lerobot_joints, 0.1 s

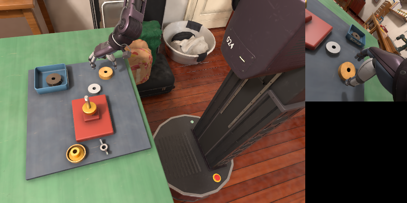R joints 81 63 -123 119 20 -59 104, 438 -257 56, 1 0 -100, 96 -27 0, 66, tips 12 0 105, 20 79 105, 5 79 105, -8 34 55, -18 33 50. Torso joints 672. Base. Camera 473 302 653, -24 -50 -83, -95 28 10
{"j1.pos": 81.1, "j2.pos": 63.1, "j3.pos": -122.5, "j4.pos": 119.3, "j5.pos": 19.7, "j6.pos": -59.5, "j7.pos": 104.2, "grip.pos": 82, "thumb_x.pos": 12.0, "thumb_y.pos": -0.1, "thumb_z.pos": 104.5, "index_x.pos": 20.0, "index_y.pos": 78.9, "index_z.pos": 105.3, "middle_x.pos": 5.3, "middle_y.pos": 79.0, "middle_z.pos": 105.4, "ring_x.pos": -8.0, "ring_y.pos": 33.9, "ring_z.pos": 55.2, "little_x.pos": -17.5, "little_y.pos": 32.7, "little_z.pos": 49.8, "t1.pos": 672.0, "forward.pos": 0.0, "left.pos": 0.0, "turn_left.pos": 0.0}

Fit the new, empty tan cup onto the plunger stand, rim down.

{"j1.pos": 77.3, "j2.pos": 61.3, "j3.pos": -122.2, "j4.pos": 116.7, "j5.pos": 16.5, "j6.pos": -58.6, "j7.pos": 106.9, "grip.pos": 70, "thumb_x.pos": 13.1, "thumb_y.pos": 4.9, "thumb_z.pos": 104.5, "index_x.pos": 20.0, "index_y.pos": 74.0, "index_z.pos": 105.3, "middle_x.pos": 5.4, "middle_y.pos": 74.0, "middle_z.pos": 105.4, "ring_x.pos": -8.1, "ring_y.pos": 34.0, "ring_z.pos": 55.2, "little_x.pos": -17.8, "little_y.pos": 33.1, "little_z.pos": 49.6, "t1.pos": 672.0, "forward.pos": 0.0, "left.pos": 0.0, "turn_left.pos": 0.0}
